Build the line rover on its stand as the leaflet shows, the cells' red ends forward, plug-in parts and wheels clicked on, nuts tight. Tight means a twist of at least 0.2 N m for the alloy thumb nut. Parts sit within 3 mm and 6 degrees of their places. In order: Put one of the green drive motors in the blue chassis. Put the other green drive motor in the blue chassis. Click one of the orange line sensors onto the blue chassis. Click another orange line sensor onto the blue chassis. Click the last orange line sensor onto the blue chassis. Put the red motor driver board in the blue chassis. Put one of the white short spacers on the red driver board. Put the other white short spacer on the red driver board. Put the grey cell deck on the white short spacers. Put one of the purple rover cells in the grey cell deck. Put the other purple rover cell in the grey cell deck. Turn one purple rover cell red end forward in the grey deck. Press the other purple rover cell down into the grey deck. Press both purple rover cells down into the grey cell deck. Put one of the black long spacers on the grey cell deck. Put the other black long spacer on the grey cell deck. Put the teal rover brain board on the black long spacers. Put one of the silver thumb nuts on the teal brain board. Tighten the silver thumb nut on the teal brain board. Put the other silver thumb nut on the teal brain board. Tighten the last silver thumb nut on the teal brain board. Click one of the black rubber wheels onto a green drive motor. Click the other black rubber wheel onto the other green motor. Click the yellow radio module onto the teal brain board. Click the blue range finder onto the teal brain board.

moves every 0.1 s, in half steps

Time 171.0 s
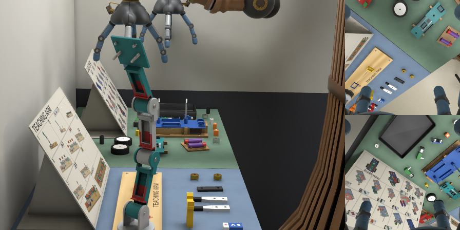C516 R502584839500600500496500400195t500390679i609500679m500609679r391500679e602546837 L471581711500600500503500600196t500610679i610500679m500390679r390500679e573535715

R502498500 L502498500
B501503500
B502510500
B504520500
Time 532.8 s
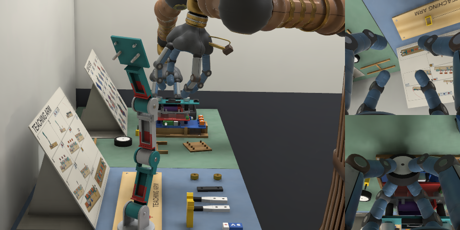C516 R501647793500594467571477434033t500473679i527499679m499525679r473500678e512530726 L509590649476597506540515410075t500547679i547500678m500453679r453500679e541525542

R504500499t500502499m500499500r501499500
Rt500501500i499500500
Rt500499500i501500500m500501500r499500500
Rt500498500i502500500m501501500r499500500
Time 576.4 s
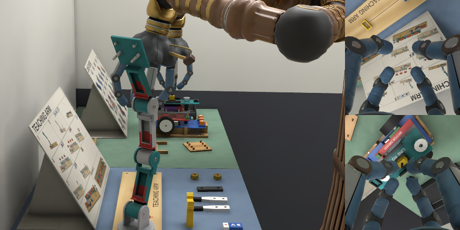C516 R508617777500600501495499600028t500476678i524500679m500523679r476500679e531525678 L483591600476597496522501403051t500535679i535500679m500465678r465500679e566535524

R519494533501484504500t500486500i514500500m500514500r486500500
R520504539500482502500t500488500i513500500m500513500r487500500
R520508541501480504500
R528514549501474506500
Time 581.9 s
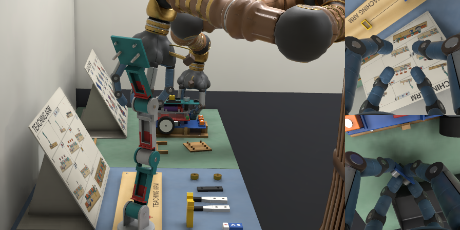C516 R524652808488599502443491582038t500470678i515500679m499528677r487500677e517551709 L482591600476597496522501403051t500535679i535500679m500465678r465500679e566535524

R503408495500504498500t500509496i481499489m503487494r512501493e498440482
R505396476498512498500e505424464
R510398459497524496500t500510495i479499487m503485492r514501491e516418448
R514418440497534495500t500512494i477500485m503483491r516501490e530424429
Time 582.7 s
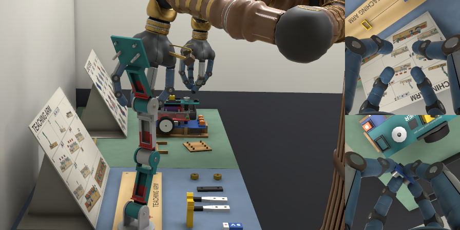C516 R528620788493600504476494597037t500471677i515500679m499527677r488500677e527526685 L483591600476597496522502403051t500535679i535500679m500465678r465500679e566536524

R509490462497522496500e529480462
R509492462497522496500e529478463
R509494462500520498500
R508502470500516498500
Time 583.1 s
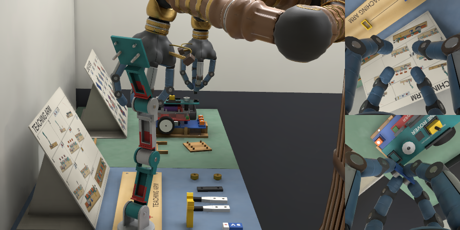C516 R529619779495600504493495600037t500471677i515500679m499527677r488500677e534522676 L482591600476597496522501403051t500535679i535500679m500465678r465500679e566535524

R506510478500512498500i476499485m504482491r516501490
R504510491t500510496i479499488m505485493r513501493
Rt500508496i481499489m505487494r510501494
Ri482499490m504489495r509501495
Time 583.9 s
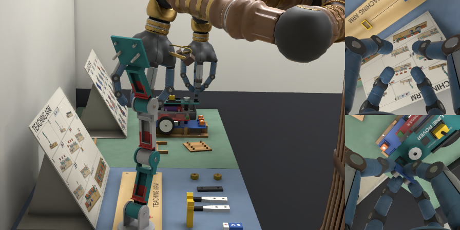C516 R530621776497600505499495600037t500470678i515500679m500528677r487500677e536523672 L482591600476597496522501403051t500535679i535500679m500465678r465500679e566535524

R503510504502502502500
R503510504
R502508502
R502508502
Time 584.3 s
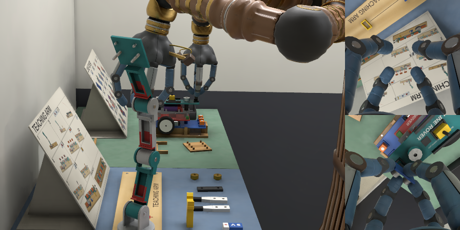C516 R530623776496600506500494600037t500470678i515500679m500528677r487500677e536525672 L482591600476597496522501403051t500535679i535500679m500465678r465500679e566535524

R502508502
R503510504i480499488m505488495r508500496
R503510504
R502506502
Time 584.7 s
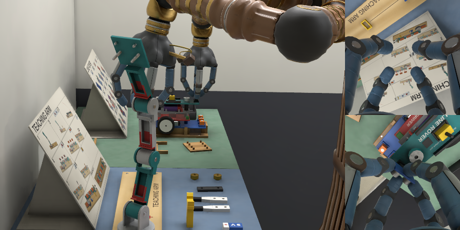C516 R530625776496600506500494600037t500470678i515500679m500527678r487500678e536527672 L482591600476597496522501403051t500535679i535500679m500465678r465500679e566535524

R502504502
hold
hold
hold
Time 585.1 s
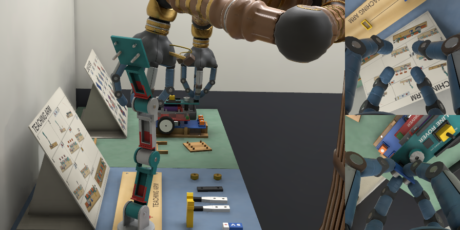C516 R530625776496600506500494600038t500470678i515500679m500527678r487500678e536527672 L482591600476597496522501403051t500535679i535500679m500465678r465500679e566535524

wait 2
R501502504
R501508504
R502510502t500510496i478500487m505487494
R502510502t500511495i477500486m505485493r510501494
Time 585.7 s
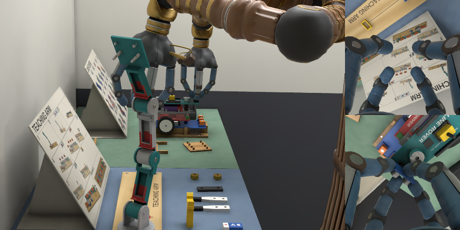C516 R530626776496600507500493600037t500470678i515500679m500527678r487500677e536527672 L483590600476597496522502403051t500535679i535500679m500465678r465500679e566535524

Rt500513494i476499485m505483491r513500493
Ri475499484m505482490r514500492
hold
Rr513501493
R500504502
R500500502t500510496i481499489m504487494r509500495
R500500502t500503498i493500496m502495498r503500498
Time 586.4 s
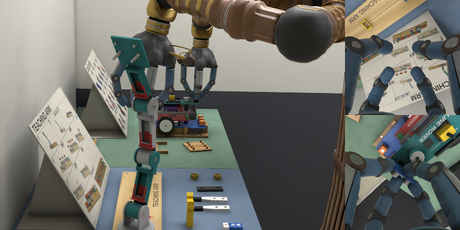C516 R530626776496600506500494600038t500470678i515500679m500527677r487500678e536527672 L482591600476597496522501403051t500535679i535500679m500465678r465500679e566536524

Rt500499500i501500500m500501500r500500499
R502500502t500499500i501500500r499500500
Rt500499500i502500500m500501500r499500500
Rt500498500m501502500r498500500
Rt500494500i507500499m501506500r492500500
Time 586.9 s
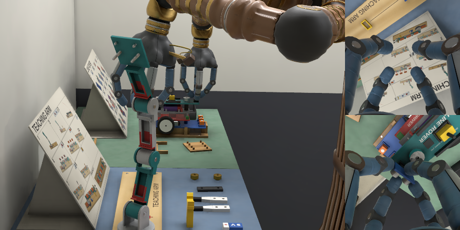C516 R530626776496600506500494600043t500467678i518500679m499530678r485500677e536527672 L482591600476597496522501403051t500535679i535500679m500465678r465500679e566535524

Rt500491500i514500499m501510500r482500500
Rt500494501i517500500m500508501r480500501
Rt500498501m500503501r486500502
Rt500502501m500499501
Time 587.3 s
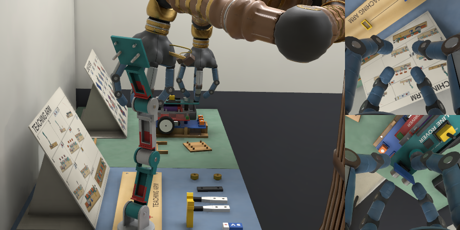C516 R530626776496600506500494600058t500460679i534500678m500538679r466500679e536527672 L482591600476597496522501403051t500535679i535500679m500465678r465500679e566535524

Rt500504500m500497500
Rt500504500
hold
hold
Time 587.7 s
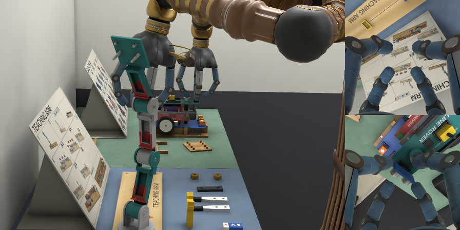C516 R530626776496600506500494600051t500465679i536500679m500536678r465500679e536527672 L482591600476597496522501403051t500535679i535500679m500465678r465500679e566535524

R503486504e502484498
R503472504
R502466502
R500468502498500498500
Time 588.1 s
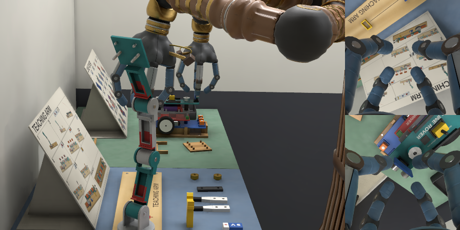C516 R530620776496600506500494600051t500465679i536500679m500535678r465500679e537523672 L482591600476597496522501403051t500535679i535500679m500465678r465500679e566535524

R496480503493500495500
R493492504488498492500
R495498503491498494500
hold
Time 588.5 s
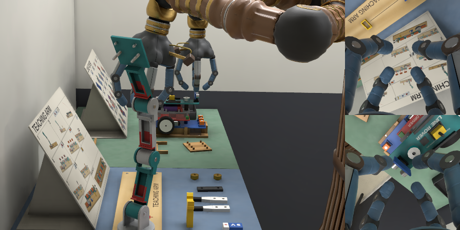C516 R528618776500600500499500600051t500465679i536500679m500535678r465500679e534520676 L482591600476597496522501403051t500535679i535500679m500465678r465500679e566535524

hold
Rt500503500i498500500m500498500r503500500
R502498502t500505500i495500500m500496500r505500500
Rt500505500r506500500
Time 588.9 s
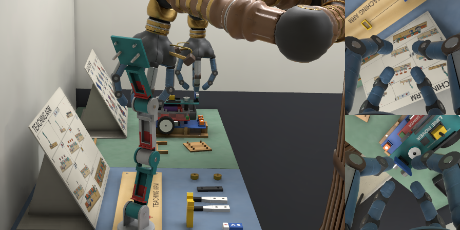C516 R529618776500600500499500600045t500468679i533500679m500533679r468500679e534520676 L483590600476597496522502403051t500535679i535500679m500465678r465500679e566535524

Rt500505500i495500500m500496500r506500500
Rt500505500i495500500m500496500r506500500
Rt500505500i495500500m500496500r506500499
Rt500505500i495500500m500496500r506500499
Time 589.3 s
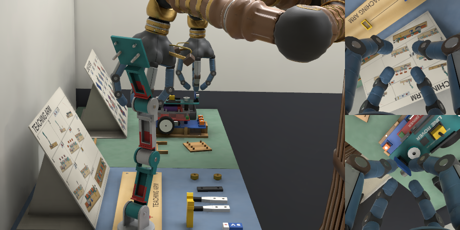C516 R528618776500600500499500600034t500475679i527500679m500529679r475500679e533520676 L482591600476597496522501403051t500535679i535500679m500465678r465500679e566535524

Rt500505500i495500500m500496500r506500500
Rt500505500i495500500m500496500
Rt500505500i495500500m500495500r505500500
Rt500505500i495500500m500495500r506500500
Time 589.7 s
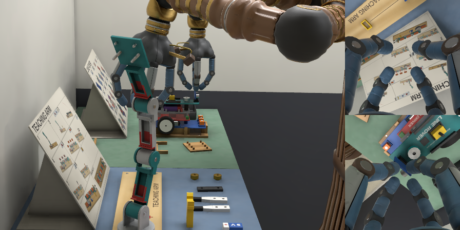C516 R528618776500600500499500600023t500481679i522500679m500524679r481500679e533520676 L482591600476597496522501403051t500535679i535500679m500465678r465500679e566535524

Rt500505500i495500500m500495500r506500500
Rt500505500i494500500m500495500r506500500
Rt500505500i494500500m500495500r506500500
Rt500506500i494500500m500495500r506500500
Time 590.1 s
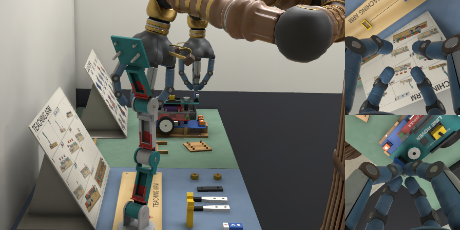C516 R528618776500600500499500600012t500487679i515500679m500518679r488500680e533520676 L482591600476597496522501403051t500535679i535500679m500465678r465500679e566535524

Rt500506500i494500500m500495500r507500500
Rt500506499i494500499m500495500r506500499
Rt500506499i493500499m500494500
R502502502i493500498m500494499
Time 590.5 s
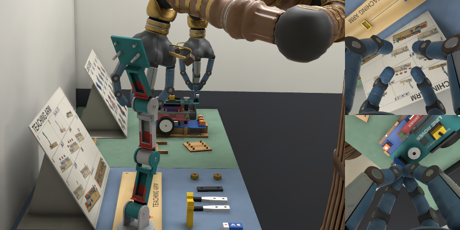C516 R528618776500600500499500600005t500490681i512501681m500514680r489501681e533520676 L482591600476597496522501403051t500535679i535500679m500465678r465500679e566535524

R502508502m500493499
R502516502t500505497i495499497m500495498r506499497
R503516504t500507496i491499496m500493496r509499495
R503512504
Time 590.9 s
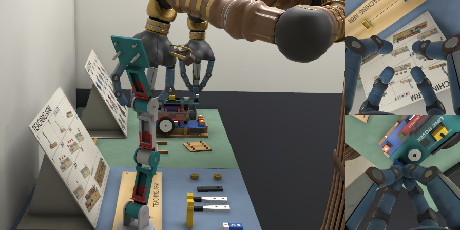C516 R528620776500600500499500600003t500490681i511501681m500513680r490501681e533521676 L483590600476597496522502403051t500535679i535500679m500465678r465500679e566535524

R502514502t500514492i480499489m500482489r520499488
Rt500521487i470499480m500472482r530498480
Rt500524485i466499476m500468478r534498476
Ri467499476
R503508505t500523485
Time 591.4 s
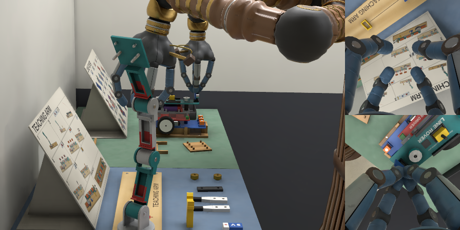C516 R528620775500600500499500600000t500492680i510501680m501512679r491502680e533521676 L483591600476597496522502403051t500535679i535500679m500465678r465500679e566535524

R503492505e504490497
R503474504
R501458494
R500454480t500522485i469499477m499470479r532498477
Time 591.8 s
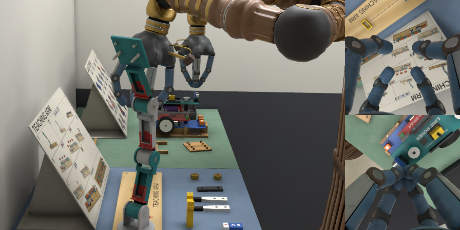C516 R528614774500600500499500600000t500492680i510501680m501512679r491502680e534517675 L482591600476597496522501403051t500535679i535500679m500465678r465500679e566535524

R498458470t500506493i485499487m499486488r514498488
R495464464t500479500i518499499m499523502r479498501
R492470463t500460501i544499502m499538501r460499500e540476463
R492472461t500461502i544500503m500543503r458499501
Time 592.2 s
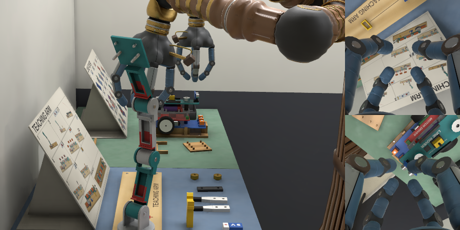C516 R526606766500600500499500600052t500464680i534500681m500535680r467500680e542512668 L483591600476597496522502403051t500535679i535500679m500465678r465500679e566535524

R492474459t500474499i531500500m500528499r470500499
R494474458t500488499r485500499
R493476456t500495499m500504499
R493476456e542484473
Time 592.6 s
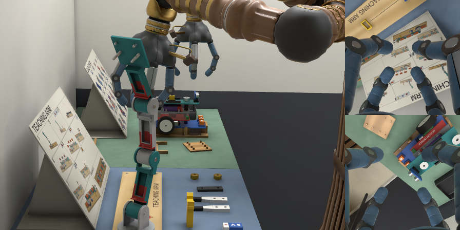C516 R524600756500600500499500600089t500446679i554500679m500555679r446500679e552509659 L482591600476597496522501403051t500535679i535500679m500465678r465500679e566535524

R493478456
R494478458
R492476459
R491476457
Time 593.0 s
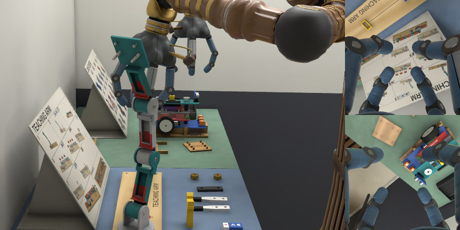C516 R522595746500600500499500600089t500446679i555500679m500555679r445500679e562506653 L482591600476597496522501403051t500535679i535500679m500465678r465500679e566535524

R493478456e541488480
R493478456
R493478456
R491480457
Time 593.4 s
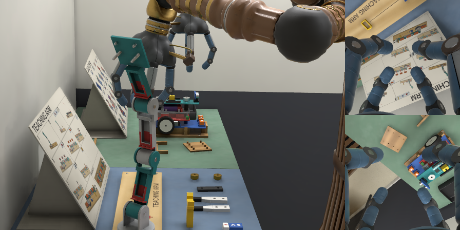C516 R519590735500600500499500600089t500446679i555500679m500555679r445500679e571504648 L482591600476597496522501403051t500535679i535500679m500465678r465500679e566535524

R491482455
R493488455e534498485
R495500466e524500489
R498510480
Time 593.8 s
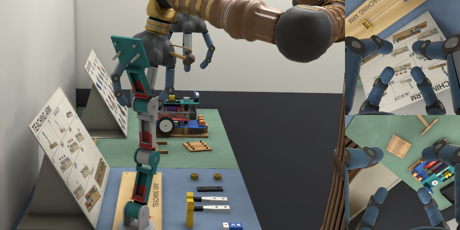C516 R517589727500600501499499600089t500446679i555500679m500555679r445500679e578504644 L483591600476597496522501403051t500535679i535500679m500465678r465500679e566535524

R500510492
hold
hold
hold
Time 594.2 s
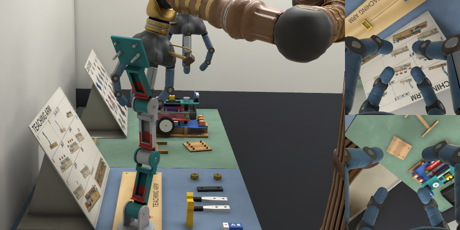C516 R517590726500600500499500600089t500446679i555500679m500555679r445500679e579505644 L482591600476597496522501403051t500535679i535500679m500465678r465500679e566535524

hold
hold
hold
hold
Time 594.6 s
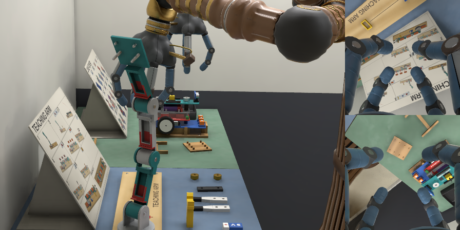C516 R517590726500600500499500600089t500446679i555500679m500555679r445500679e579505644 L482591600476597496522501403051t500535679i535500679m500465678r465500679e566535524

hold
hold
hold
hold
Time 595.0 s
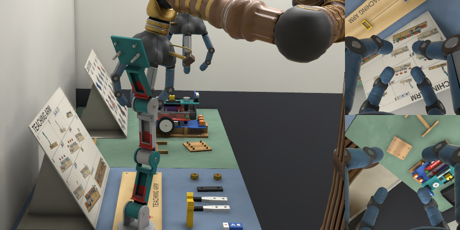C516 R517590726500600500499500600089t500446679i555500679m500555679r445500679e579505644 L482591600476597496522501403051t500535679i535500679m500465678r465500679e566535524

done
